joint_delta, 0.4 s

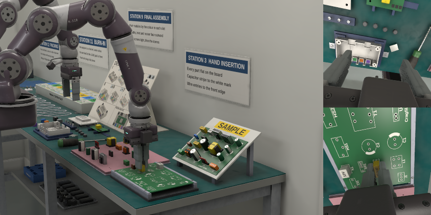R joints 25 39 28 97 0 17 65, 399 -344 37, 0 0 -100, -100 0 0, 10. L joints 16 29 9 111 0 30 -16, 418 290 155, 0 0 -100, 0 -100 0, 94. Torso joints 764. Base. Camera -356 -1762 555, 49 84 -21, 86 -51 -1

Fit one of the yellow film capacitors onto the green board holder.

R500510502493500495500497 L499500500500500500501500 B500500500
